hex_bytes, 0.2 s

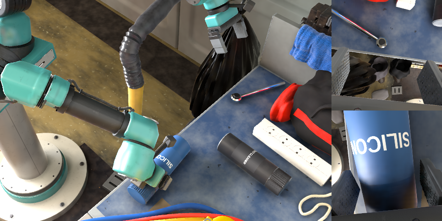R -24 920 512, 23 91 33, 81 0 -58, 84. L 213 734 877, 42 81 -41, -70 0 -72, 94. Camera 1762, 1 78 63, 100 -1 0

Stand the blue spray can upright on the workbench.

8117FC8518037FC7FF887800800800800800800003
